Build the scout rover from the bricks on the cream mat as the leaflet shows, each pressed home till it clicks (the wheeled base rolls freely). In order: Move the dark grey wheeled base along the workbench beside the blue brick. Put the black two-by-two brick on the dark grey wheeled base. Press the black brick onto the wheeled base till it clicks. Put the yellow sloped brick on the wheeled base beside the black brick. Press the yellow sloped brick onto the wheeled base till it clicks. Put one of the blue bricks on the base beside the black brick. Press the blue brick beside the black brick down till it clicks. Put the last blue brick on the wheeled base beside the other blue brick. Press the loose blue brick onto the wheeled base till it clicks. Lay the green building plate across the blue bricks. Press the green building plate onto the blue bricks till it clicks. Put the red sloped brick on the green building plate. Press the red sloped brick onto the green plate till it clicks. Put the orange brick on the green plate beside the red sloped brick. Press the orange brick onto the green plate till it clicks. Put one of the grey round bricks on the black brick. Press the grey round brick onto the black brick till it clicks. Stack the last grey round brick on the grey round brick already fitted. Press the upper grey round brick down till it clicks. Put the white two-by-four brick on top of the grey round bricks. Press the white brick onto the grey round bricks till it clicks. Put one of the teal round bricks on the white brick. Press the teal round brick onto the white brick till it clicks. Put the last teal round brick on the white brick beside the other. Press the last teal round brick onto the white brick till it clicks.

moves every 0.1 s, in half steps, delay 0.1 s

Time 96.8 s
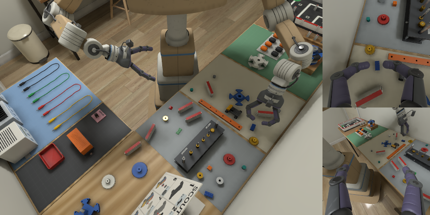C560 R479659397582555515507516401126t500426646i500574647e390622431 L586702345472585456416500554027t500522630i500478630e608639432

L503534507
L501544506
L501538506
L501524506498498499500
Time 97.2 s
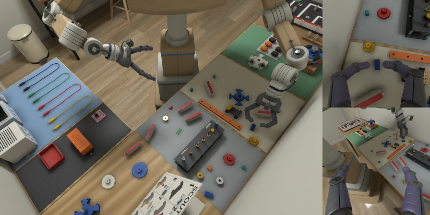C560 R479659397582555515507516401126t500426646i500574647e390622431 L587710346471585456416500554027t500522630i500478630e607640432

L500510504
hold
hold
hold
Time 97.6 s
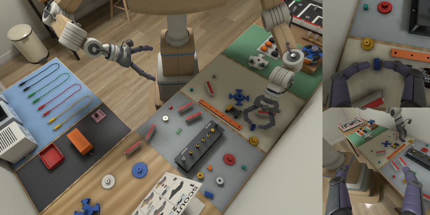C560 R479659397582555515507516401126t500426646i500574647e390622431 L587712346472585455415500553027t500522630i500478630e606641433

hold
hold
L498496503
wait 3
L499504502
L501510503
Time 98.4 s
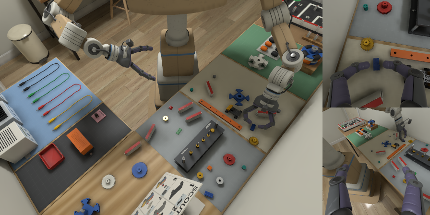C560 R479659397582555515507516401126t500426646i500574647e390622431 L587712346472585455415501553027t500522630i500478630e606641433

L501516503502500501500
L502522501
L502520501
L501514503
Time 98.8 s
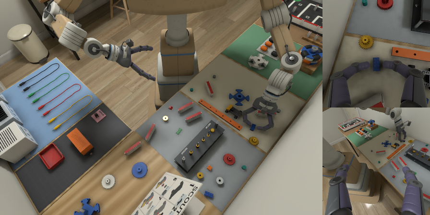C560 R479659397582555515507516401126t500426646i500574647e390622431 L587717346472585456415500553027t500522630i500478630e605640431

hold
hold
hold
Lt500494500i500504500
hold
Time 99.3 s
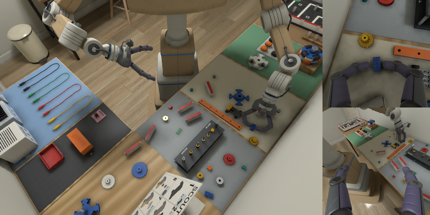C560 R479659397582555515507516401126t500426646i500574647e390622431 L587718346472585455415500553027t500522630i500479630e604640431

Li500504500
Lt500497500i500504500
Li500504501
Li500504501
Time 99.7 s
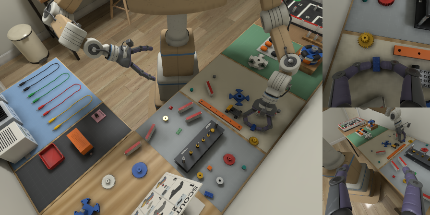C560 R479659397582555515507516401126t500426646i500574647e390622431 L587718346472585456415500553017t500516630i500483630e604640431

Lt500497500i500504500
Li500505500
Lt500501500i500502499
Lt500499499i500505498
Lt500497498i500508496
Lt500496498i500508496
L500498504t500495498
Lt500497499i500505498
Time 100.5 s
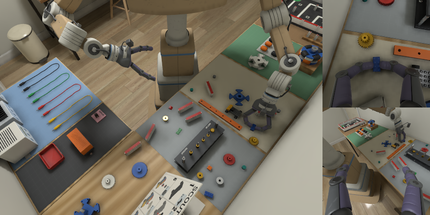C560 R479659397582555515507516401126t500426646i500574647e390622431 L587718346472585456415500553011t500514629i500487630e604640431

Li500504498
Lt500497499i500505498
Li500506497
L501496503t500495498i500508497
L501482503
L499462506t500496498i500507497
L496440521499502502500t500498499i500504498
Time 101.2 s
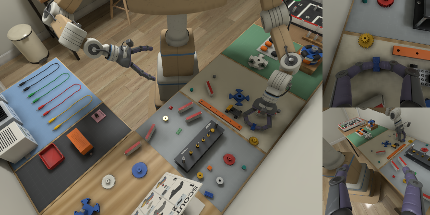C560 R479659397582555515507516401126t500426646i500574647e390622431 L587713347472585456415500553011t500514629i500487630e606641433

L492428544499506502500
L489442575500508500500
L485464601500508500500t500497498i500506497
L482480613500508500500t500496498
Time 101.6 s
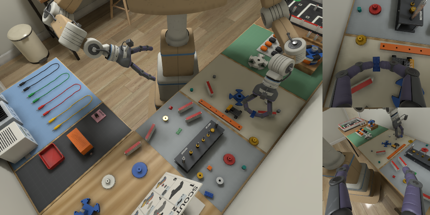C560 R479659397582555515507516401126t500426646i500574647e390622431 L584703362470585456418500557012t500515630i500486630e610645448

L481492615500508500500i500507496
L480498617501510503500t500495498i500508496e518502596
L481500615501510503500
L481500615502508501500
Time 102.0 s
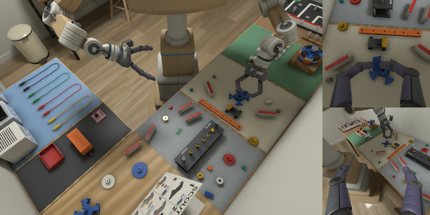C560 R479658397582555515507516401126t500426646i500574647e390622431 L579702390467585459422500562011t500514629i500487630e613646470

L481502615502508501500
L479510614500508500500
L480522608499508502500
L485546585499508502500i500507497
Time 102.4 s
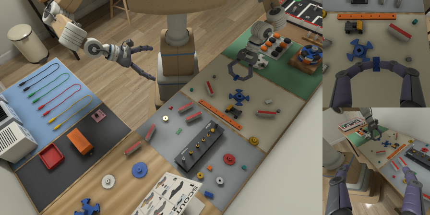C560 R479658397582555515507516401126t500426646i500574647e391622431 L575705412465585460425500566011t500514630i500487630e611642493

L491564560500506500500t500497499i500504498
L495558530500504500500t500498499i500504499
L498544511i500505498
L499520502500502500500i500504499
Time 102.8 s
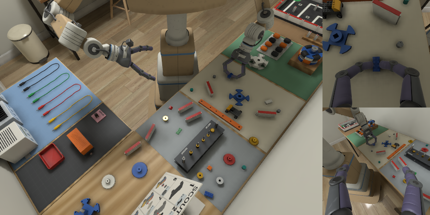C560 R479659397582555515507516401126t500426646i500574647e391622430 L574718419463585462428500569012t500515630i500486631e605642500

L501504503i500504498
hold
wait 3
L500498500
L500500500
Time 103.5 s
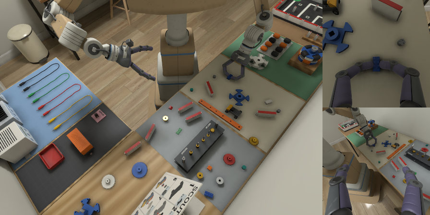C560 R479659397582555515507516401126t500426646i500574647e391622430 L574718419463585462428500569012t500515629i500486630e605642499

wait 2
Lt500499499i500502499
Lt500500501i500501500
Lt500502500i500498500
Lt500505500i500495500
Lt500511501i500488500
Lt500517501i500482500
Lt500516501i500482500
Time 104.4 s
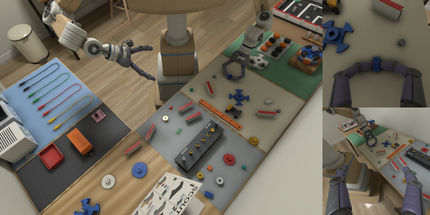C560 R479659397582555515507516401126t500426646i500574647e391622430 L574718419463585462428500569031t500524629i500477630e605642499

Lt500514501i500486500
Lt500509504i500495501
Lt500500504i500506500
L501500503t500495502i500512498
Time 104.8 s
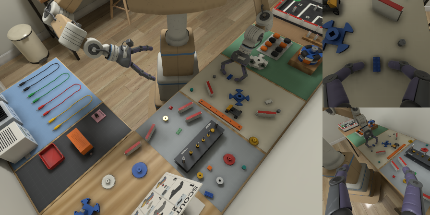C560 R479658397582555515507516401126t500426646i500574647e391622430 L574718419463585462428500569052t500535630i500466630e605642499

Lt500494501i500513497
Lt500495500
Lt500498499i500495502
Lt500498499i500492503
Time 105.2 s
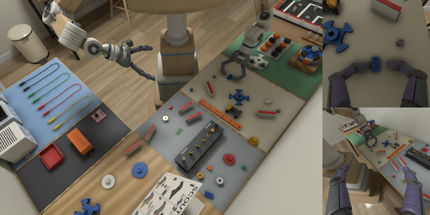C560 R479659397582555515507516401126t500426646i500574647e391622430 L574718420462585462428499569035t500531631i500479627e605642499

Lt500499499
Le510498499
Le536488492
Li500497501e557478484
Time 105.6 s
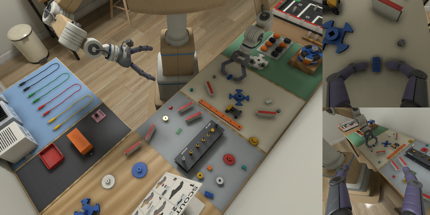C560 R479659397582555515507516401126t500426646i500574647e391622430 L574718419463585462428499569041t500530630i500473630e609641498

Le561474477
Li500496501e559476473
L502490501500498500500i500496502e545480481
L502476501500496500500e525484494
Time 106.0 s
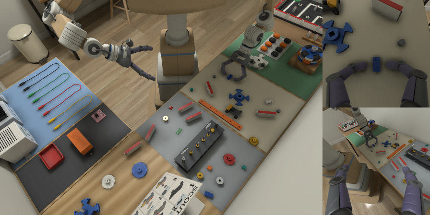C560 R479659397582555515507516401126t500426646i500574647e391622430 L574718419463585462428500569043t500530630i500470631e620636494

L499466502500484500500i500500501e502488515
L502462501501466498500i500501499e481494535
L507458500502452497500
L515460498504446498500i500501499
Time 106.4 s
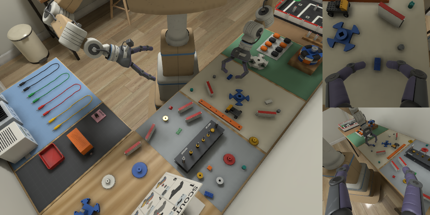C560 R479658397582555515507516401126t500426646i500574647e391622430 L575710419474586456414500551043t500530630i500470631e617634501

L522464495504444498500
L529470492502444497500
L534476491501442498500
L537480490503442499500
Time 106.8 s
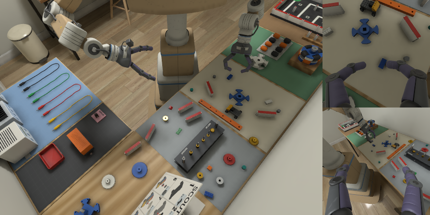C560 R479659397582555515507516401126t500426646i500574647e391622430 L581704417492587451401500515043t500530630i500470630e604636509

L539484486504444498500
L540488485504444498500
L541492488503446499500
L539494491503450499500
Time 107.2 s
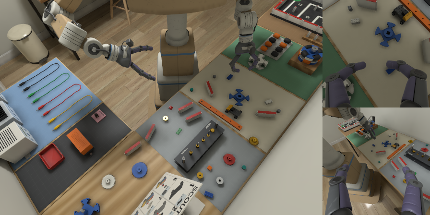C560 R479659397582555515507516401126t500426646i500574647e391622430 L591701414514589456405499468043t500530630i500470630e582643506

L533498492503460499500
L526502495503476499500
L520502498502488497500
hold
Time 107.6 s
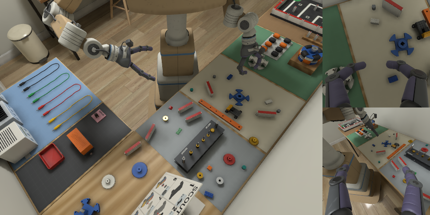C560 R479659397582555515507516401126t500426646i500574647e391622430 L596700413522589461414499449043t500530630i500470630e572648497

L504500500
L503500499500500500500
hold
hold
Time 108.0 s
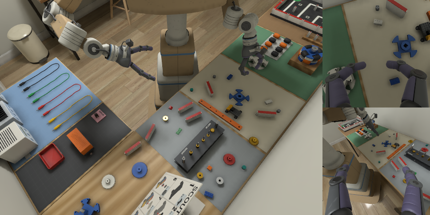C560 R479659397582555515507516401126t500426646i500574647e391622430 L596701413523589461414500449043t500530630i500470630e572649496

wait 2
B500499501
B504491510
B509478524
B515465538
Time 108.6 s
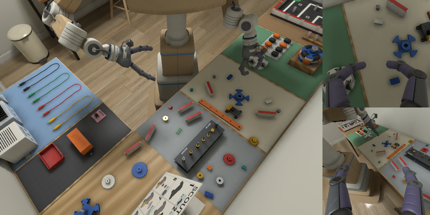C560 R479658395582555517510515402126t500426646i500574647e388622425 L595701414524589462416499446043t500530630i500470630e566649496

B519455548
B522450554
B521450554
B519455549
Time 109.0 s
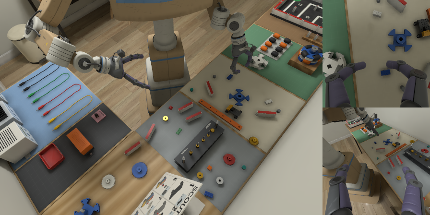C560 R470659383579555528524516404126t500426646i500574647e376622397 L583700418529589466424500435043t500530630i500470630e541649495

B515464538
B510477524
B504491510
hold
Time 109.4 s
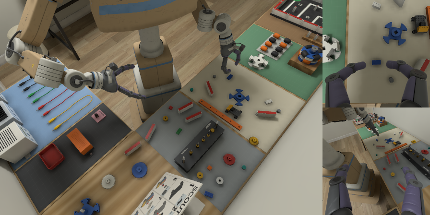C560 R465659373575555536533516407126t500426646i500574647e372622382 L574700419533589469431500428043t500530630i500470630e529648494

hold
hold
hold
hold
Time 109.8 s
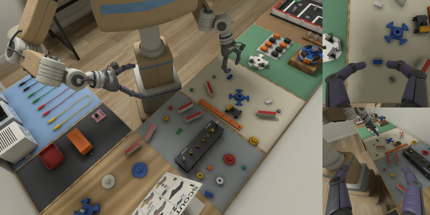C560 R466658374575555536533515407126t500426646i500574647e372622382 L575701420532589469431500428043t500530630i500470630e529649493

hold
hold
hold
hold
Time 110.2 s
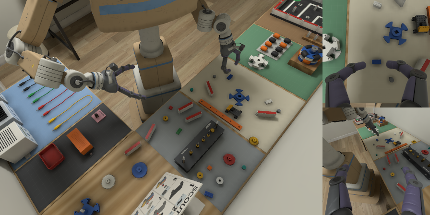C560 R466659374575555536533516407126t500426646i500574647e372622382 L575701420533589469431500428043t500530630i500470630e529649493

L501508501
L501522501
L501536504
L501544504
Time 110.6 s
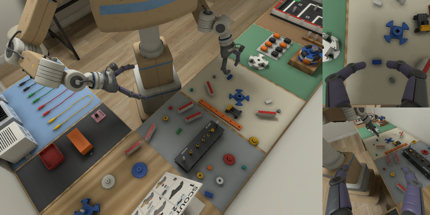C560 R466659374575555536533516407126t500426646i500574647e372622382 L575706420533589469431500428043t500530630i500470630e530648496

L500538503e509496513
L499528501
L500514503
L500502503
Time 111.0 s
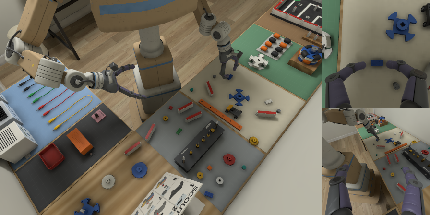C560 R466659374575555536533516407126t500426646i500574647e372622382 L575712420533589469431500428043t500530630i500470630e531647498

hold
hold
L500504503
L501512501499502499500
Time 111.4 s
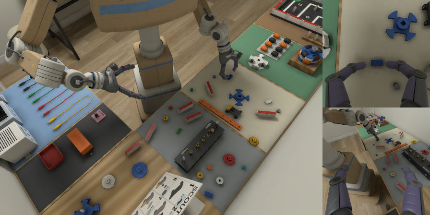C560 R466659374575555536533516407126t500426646i500574647e372622382 L575713420533589469431500428043t500530630i500470630e531647498

L501518501
L501524501500502500500
L500520500
L500514500
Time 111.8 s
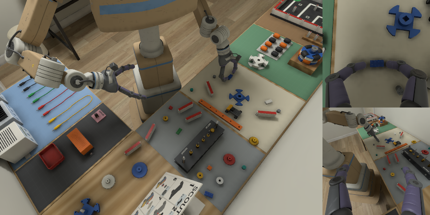C560 R466659374575555536533516407126t500426646i500574647e372622382 L575718420533589468430500429043t500530630i500470630e531647498

L499508501499500501500
L500500503
Li500501501
hold
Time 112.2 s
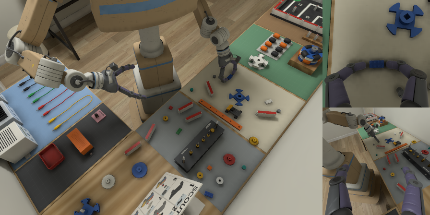C560 R466659374575555536533516407126t500426646i500574647e372622382 L575718420532589468430500429043t500530630i500470630e531647498

Lt500494501i500505501
hold
hold
Lt500498500i500505500
Lt500498500i500505500
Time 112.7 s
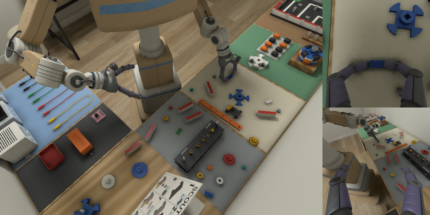C560 R466659374575555536533516407126t500426646i500574647e372622382 L575718420532589468430500429034t500524630i500474630e531647498

Li500505500
Lt500498500i500505500
Lt500502500i500501500
Lt500499498i500504498
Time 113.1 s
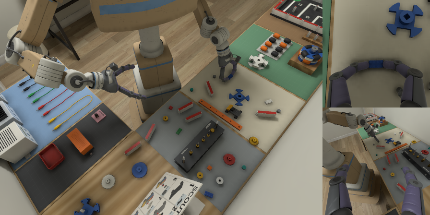C560 R466659374575555536533516407126t500426646i500574647e372622382 L575718420532589468430500429030t500524630i500477630e531647498

Lt500496497i500509496
Lt500493497i500511495
Lt500496499i500506498
Lt500497500i500503500
hold
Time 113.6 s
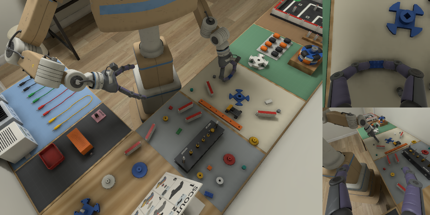C560 R466659374575555536533516407126t500426646i500574647e372622382 L575718420532589468430500429028t500523629i500479630e531647498

Li500504499
L501496501
L501484501
L500466497
L499444482
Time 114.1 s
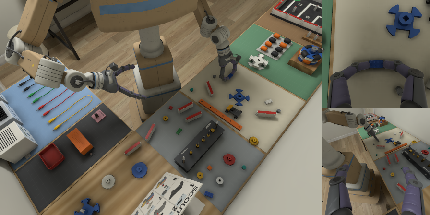C560 R466659374575555536533516407126t500426646i500574647e372622382 L575715419532589468430500429028t500523630i500478630e531647498

L499430457
L496440428i500505498
L492464403t500496498i500506497
L491484391t500495498i500508497
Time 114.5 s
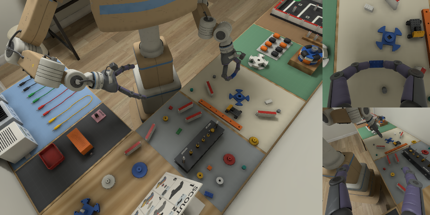C560 R466659374575555536533516407126t500426646i500574647e372622382 L574703401532589467430499429028t500523630i500479630e534653480

L492494385501498499500t500494498i500509497
L493500387t500493497i500510496e505496381
L494502391i500511496e504488398
L494512399e506484415
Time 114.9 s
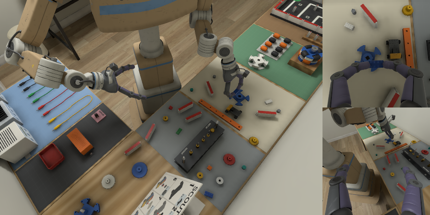C560 R466659374575555536533516407126t500426646i500574647e372622382 L573703379533589468430500428027t500522630i500479630e535653454

L495522415499498501500t500492497i500512495e510486437
L496530446e510492466
L498530480e507500496
L499520499e504502507
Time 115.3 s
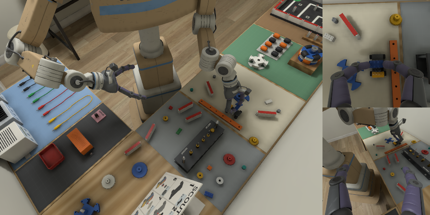C560 R466659374575555536533516407126t500426646i500574647e372622382 L572710366533589469431500428026t500522630i500479630e537651445

hold
Lt500495498i500508497
Lt500497499i500505499
hold
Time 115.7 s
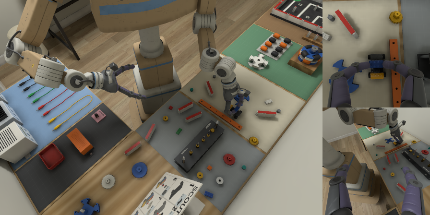C560 R466659374575555536533516407126t500426646i500574647e372622382 L572711366533589468431500428027t500522630i500479630e537651446

L503502500
L504506499
L503510500
L500510503499502501500
